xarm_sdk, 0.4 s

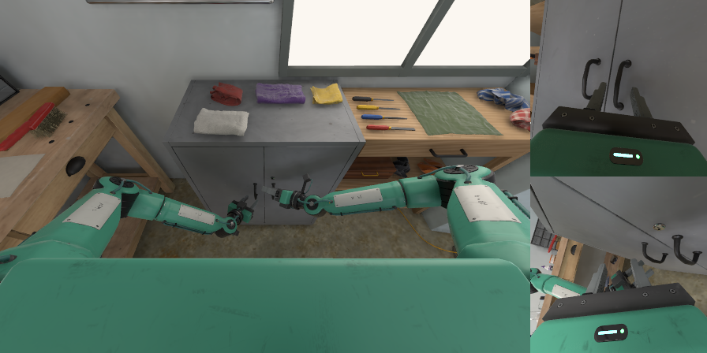R 505 -13 720, 52 79 -33, 37 -56 -74, 45. L 530 69 571, 79 -43 -43, 48 88 -1, 46. Base. Head 0 55. Camera 127 0 1359, 57 0 -82, 0 -100 0
right.set_servo_cartesian([504.6, -13.0, 720.4, -114.0, -35.6, -19.1])
right.set_gripper_position(348)
left.set_servo_cartesian([530.3, 69.1, 571.1, -179.2, 64.8, 152.2])
left.set_gripper_position(353)
base.move(0.0, 0.0, 0.0)
head.move(0.0, 55.0)

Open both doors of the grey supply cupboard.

right.set_servo_cartesian([498.2, -44.0, 652.9, -131.4, -55.2, -11.8])
left.set_servo_cartesian([530.2, 68.7, 570.9, -179.3, 64.8, 152.2])
base.move(0.0, -0.1, 0.0)
